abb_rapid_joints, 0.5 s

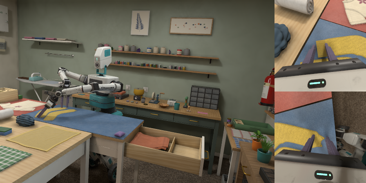R joints 117 52 -119 127 -85 74 -16, 374 -207 162, 7 0 -100, -100 4 -7, 50. L joints 94 0 -113 45 115 -39 -3, 703 -70 165, 42 -45 -78, -67 -74 6, 42. Torso joints 300. Base. Camera 1521 1558 724, -80 -58 -17, -60 80 8
T_ROB_R: MoveAbsJ [116.9,51.6,-118.7,127.1,-85.0,73.5,-16.3], vmax, fine, tool0;
T_ROB_R: g_MoveTo 49.6;
T_ROB_L: MoveAbsJ [94.4,0.5,-113.0,44.6,115.5,-39.4,-3.0], vmax, fine, tool0;
T_ROB_L: g_MoveTo 42.2;
Set_torso [299.7];
Set_base [0.0,0.0,0.0];

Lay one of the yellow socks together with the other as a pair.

T_ROB_R: MoveAbsJ [116.5,51.3,-118.7,126.5,-86.5,73.0,-16.4], vmax, fine, tool0;
T_ROB_R: g_MoveTo 29.6;
T_ROB_L: MoveAbsJ [93.7,0.5,-111.7,44.2,116.4,-40.2,-3.7], vmax, fine, tool0;
T_ROB_L: g_MoveTo 17.7;
